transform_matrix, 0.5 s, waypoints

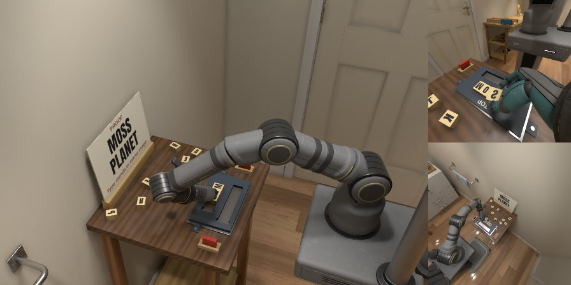R 478 36 70, 24 -63 -74, -97 -19 -15, 17, tips 13 18 105, 14 57 105, 6 38 52. Base. Camera 158 845 1021, 26 -71 -66, -94 -35 1
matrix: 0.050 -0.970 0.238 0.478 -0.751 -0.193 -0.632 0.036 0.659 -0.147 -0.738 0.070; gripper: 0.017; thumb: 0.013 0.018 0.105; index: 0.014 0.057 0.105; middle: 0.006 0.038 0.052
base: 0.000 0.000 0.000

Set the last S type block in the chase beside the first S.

matrix: -0.103 -0.989 0.111 0.461 -0.750 0.004 -0.662 0.044 0.654 -0.151 -0.742 0.054; gripper: 0.002; thumb: 0.014 0.035 0.101; index: 0.015 0.042 0.101; middle: 0.006 0.038 0.053
